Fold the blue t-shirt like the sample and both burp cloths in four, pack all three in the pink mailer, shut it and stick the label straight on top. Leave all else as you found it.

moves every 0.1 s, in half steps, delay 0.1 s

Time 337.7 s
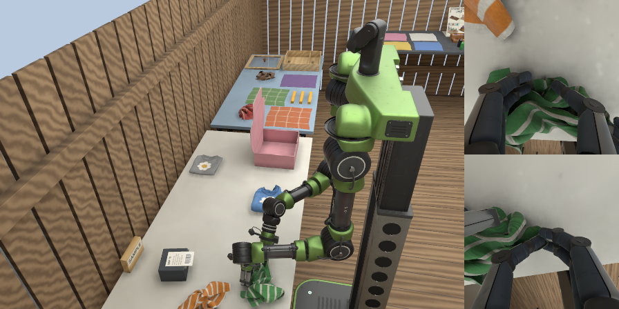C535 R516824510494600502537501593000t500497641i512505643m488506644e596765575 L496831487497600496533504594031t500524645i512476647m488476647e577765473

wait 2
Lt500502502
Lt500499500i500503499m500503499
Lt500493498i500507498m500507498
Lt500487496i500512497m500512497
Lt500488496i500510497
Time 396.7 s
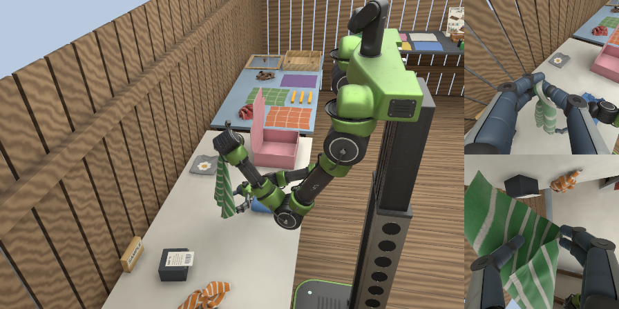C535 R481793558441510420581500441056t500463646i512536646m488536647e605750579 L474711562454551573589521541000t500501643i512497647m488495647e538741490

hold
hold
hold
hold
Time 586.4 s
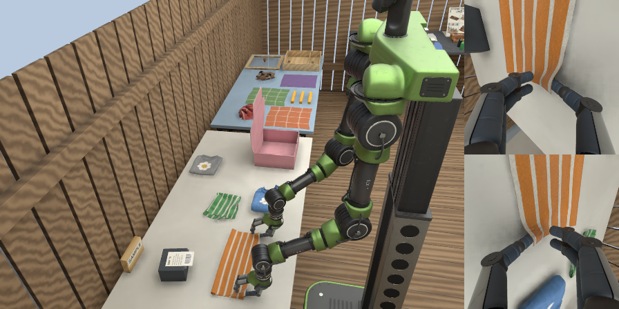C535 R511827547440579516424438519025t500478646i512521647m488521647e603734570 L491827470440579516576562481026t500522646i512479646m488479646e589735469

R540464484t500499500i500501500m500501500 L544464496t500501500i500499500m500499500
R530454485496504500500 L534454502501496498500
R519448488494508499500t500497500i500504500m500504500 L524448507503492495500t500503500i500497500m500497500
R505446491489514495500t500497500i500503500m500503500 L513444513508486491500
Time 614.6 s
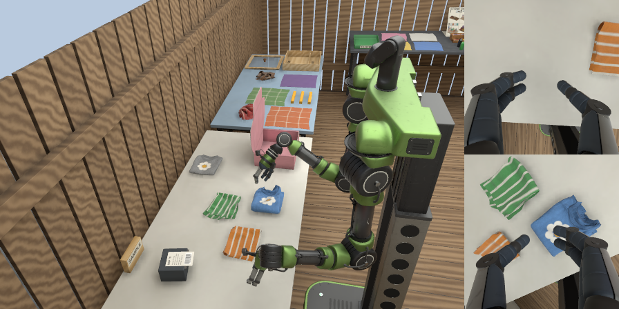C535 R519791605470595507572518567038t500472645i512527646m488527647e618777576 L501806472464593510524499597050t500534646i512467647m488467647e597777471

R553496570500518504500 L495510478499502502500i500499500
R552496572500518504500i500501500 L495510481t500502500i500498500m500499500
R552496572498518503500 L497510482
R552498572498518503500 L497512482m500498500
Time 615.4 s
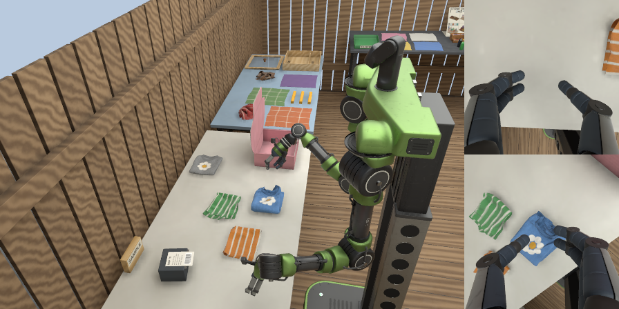C535 R536790629467594512583523550038t500472645i512527646m488527647e621777572 L499810466464593510525499597054t500536646i512465647m488465647e595777470

R553498579499516502500 L498514487
R553498579499516502500 L497514489m500498500
R552498581500518504500 L499514490i500499500
R552496581500518504500 L500514493t500501500i500499500
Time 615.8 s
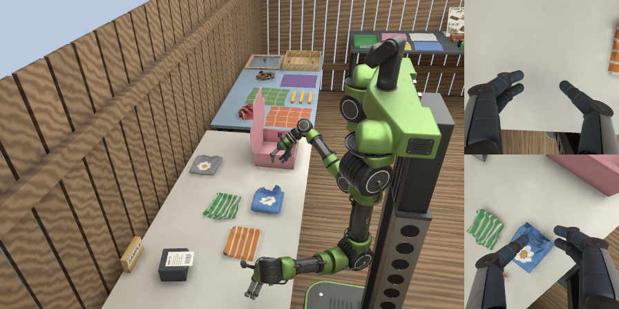C535 R544790643467593514587525542039t500471646i512527646m488528647e618777575 L499813464464593510525499597057t500538646i512464647m488463647e594777470

R553498582500518504500 L501514494
R552496581500516504500 L500516496t500501500i500499500m500499500
R544498571499514502500 L502514497i500499500
R534498556499512502500 L501510498
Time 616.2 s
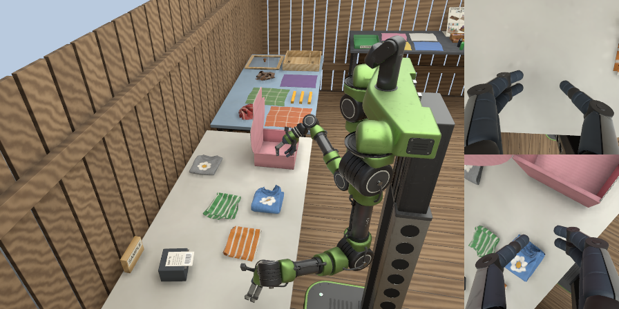C535 R552790656465592516590528533040t500471646i512528646m488528647e616777579 L499815463464593510525500597059t500538646i512463647m488463647e594777470

R521500534
hold
hold
hold
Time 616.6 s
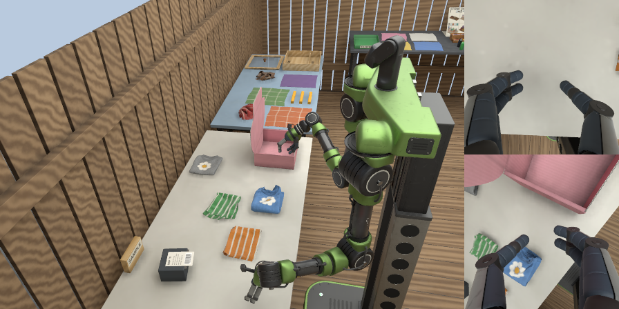C535 R554790661466592517591528530040t500471646i512528646m488528647e616777581 L499816463464593510525500597059t500539646i512463646m488463647e594777470

hold
R501494498 L501496498
R503482499e501484498 L501484498e500484500
R503466499e501466498 L501466498e500466500
R503448499e500450500 L503448499e500450500
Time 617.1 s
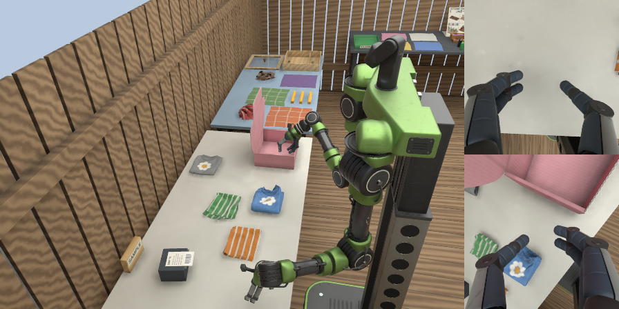C535 R554787661466592517591528530040t500471646i512528646m488528647e616775582 L498814463464593510525500597059t500539646i512463646m488463647e594775470

R501434498e498444503 L503434499e498446499
R501432498e498444503 L503434499e498444499
R501436498e499444502 L500438500e498444499
R501442498e500444500 L500442500e498444499
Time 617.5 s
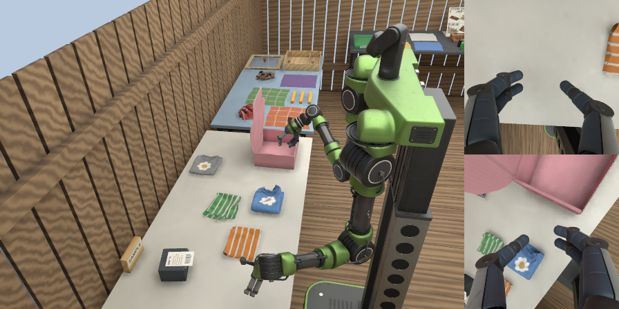C535 R554777661466592517591528530040t500471646i512528646m488528647e615766582 L499803463464593510525500597059t500539646i512463646m488462647e594766470

R503444499e501444498 L501444498e500444500
R503448499e502444497 L503448499e502444501
R503460499e501448494 L503460499e502448501
L503476499
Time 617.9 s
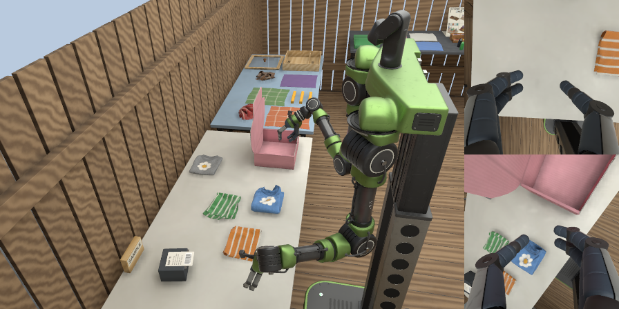C535 R554768661466592517591528530040t500471646i512528646m488528647e615757582 L498795463464593510525500597059t500539646i512463646m488462647e594757470

hold
R501496498
hold
hold
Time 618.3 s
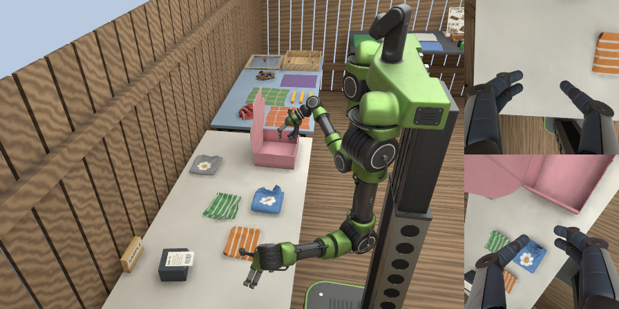C535 R554767661466592517591528530040t500471646i512528646m488528647e616755581 L499794463464593510525500597059t500539646i512463646m488462647e594755470

hold
hold
R503498499 B500496500
B501489500
B502480500
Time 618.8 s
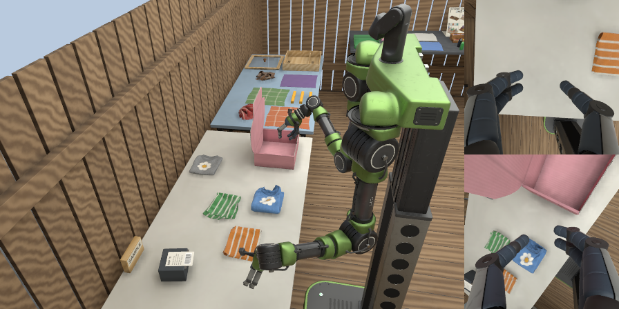C535 R554767661466592518591528530040t500471646i512528646m488528647e616755583 L499794464464593510525499597059t500539646i512463646m488462647e595755472

B502472500
B502465500
B503459500
B504453499
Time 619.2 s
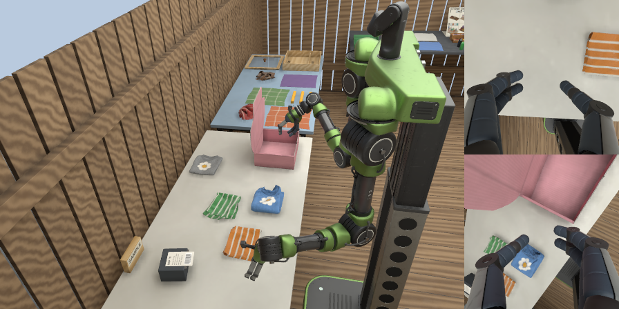C535 R556767674466592517591528530040t500471646i512528646m488528647e618755598 L501794477464593510525499597059t500539646i512463646m488462647e597755486

B504448499
B504444500
B505440500
B505436499
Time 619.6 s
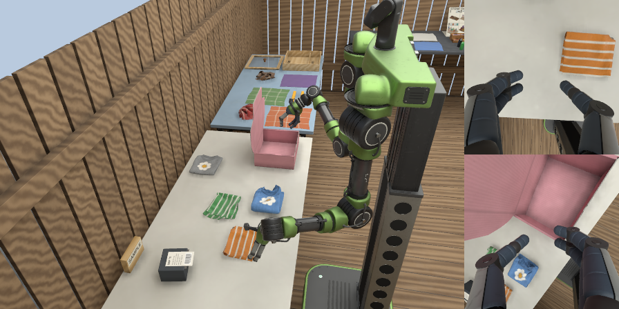C535 R560767693466592518591528530040t500471646i512528646m488528647e621755615 L504794496464593510525499597059t500539646i512463646m488462647e600755503

B505434499
B505432500
B506432500
B506432500
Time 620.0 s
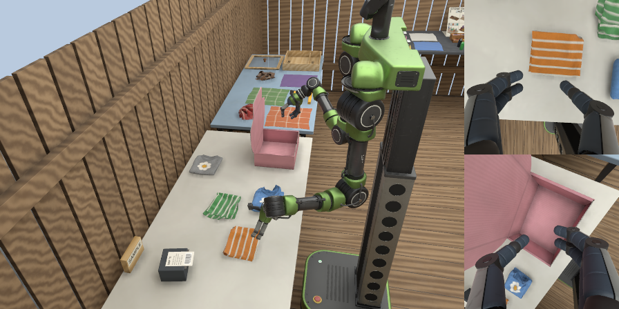C535 R566767725466592517591528530040t500471646i512528646m488528647e628755650 L510794528464593510525500597059t500539646i512463646m488462647e606755539

B505434499
B505436499
B505440499
B504444500
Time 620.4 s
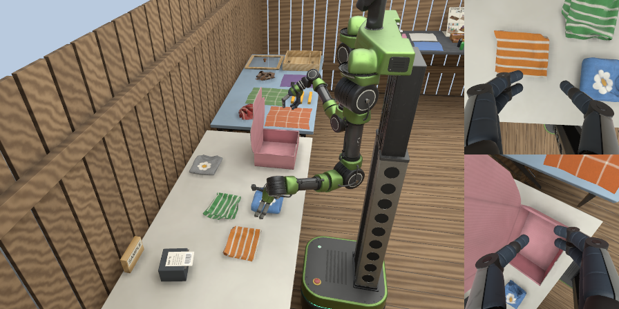C535 R571767754466592517591528530040t500471646i512528646m488528647e632755677 L514794557464593510526500597059t500539646i512463646m488462647e611755566

B504448500
B504453500
B503459500
B502466500
